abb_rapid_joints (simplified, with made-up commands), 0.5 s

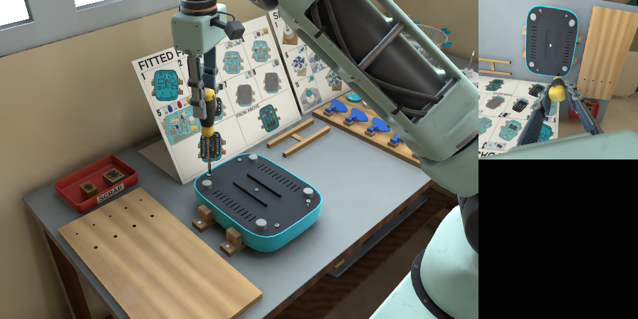R joints -31 47 -60 83 42 74 127, 583 -50 1025, 0 0 -100, -34 94 0, 31. Torso joints 371. Base. Camera -25 461 1469, 57 -57 -59, -71 -70 -1
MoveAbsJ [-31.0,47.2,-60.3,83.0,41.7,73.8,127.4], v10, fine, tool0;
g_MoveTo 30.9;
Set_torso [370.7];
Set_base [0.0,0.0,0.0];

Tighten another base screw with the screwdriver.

MoveAbsJ [-24.8,41.2,-46.9,82.9,30.9,69.4,69.2], v150, fine, tool0;
g_MoveTo 22.1;
Set_torso [372.1];
Set_base [0.0,0.1,0.0];
